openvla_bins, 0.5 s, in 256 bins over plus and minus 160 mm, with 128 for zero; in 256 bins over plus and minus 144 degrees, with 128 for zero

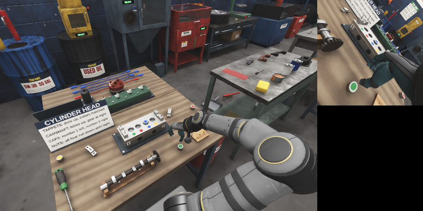R 86 155 760, 0 76 66, -72 -46 52, 41, tips 13 13 104, 20 66 105, 6 66 105. Base. Camera 697, 0 -76 -65

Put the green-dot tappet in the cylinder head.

138 143 131 128 128 128 129 128 128 128 128 128 128 128 128 128 128 128 128
